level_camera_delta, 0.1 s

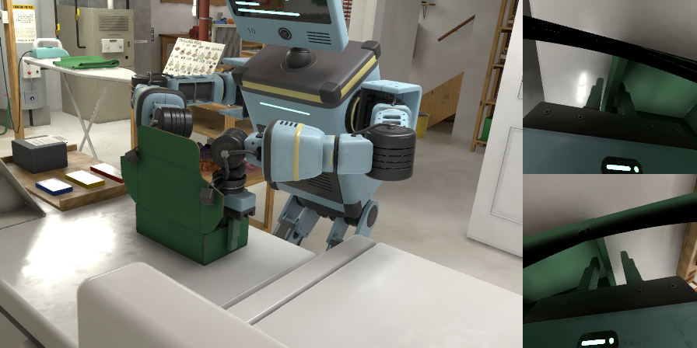R -212 464 1086, -18 97 15, -75 -23 61, 38. L -43 486 953, 0 100 1, -78 -1 63, 24. Base. Camera 517, 2 33 94, 100 -7 0

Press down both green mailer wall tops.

R501474499490501487500 L497461500500500500500 B500500500
